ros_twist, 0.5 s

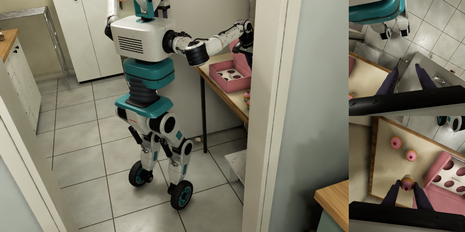R 218 -572 1016, 30 -20 -93, 38 92 -8, 43. L 348 132 1119, 0 0 -100, 0 100 0, 55. Base. Camera -1061 -1085 1679, 63 54 -56, 60 -80 -9

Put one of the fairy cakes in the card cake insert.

right_twist: {linear: {x: 0.126, y: 0.175, z: -0.041}, angular: {x: 0.01, y: 0.00, z: -0.35}}
right_gripper: {position: 0.042}
left_twist: {linear: {x: 0.000, y: 0.000, z: 0.000}, angular: {x: 0.00, y: 0.00, z: 0.00}}
left_gripper: {position: 0.055}
cmd_vel: {linear: {x: 0.000, y: 0.000}, angular: {z: 0.000}}
